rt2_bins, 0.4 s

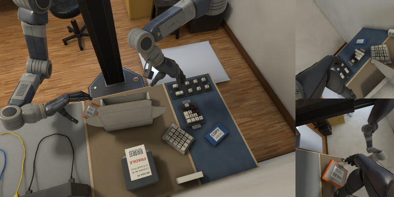R 441 -146 78, 26 66 -70, -70 63 34, 96, tips 15 -9 123, 21 103 125, 4 103 125, -12 104 122, -27 101 104. L 457 219 155, 3 -6 -100, -27 -96 5, 96, tips 15 12 123, 21 -106 124, 4 -106 125, -13 -107 122, -28 -104 102. Base. Camera 812 35 768, -45 13 -88, 26 97 2

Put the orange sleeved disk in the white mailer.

0 130 141 110 139 125 151 0 128 128 128 128 128 128 128 128 128 128 128 128 128 128 128 128 128 128 128 128 128 0 128 128 128 128 128 128 128 128 128 128 128 128 128 128 128 128 128 128
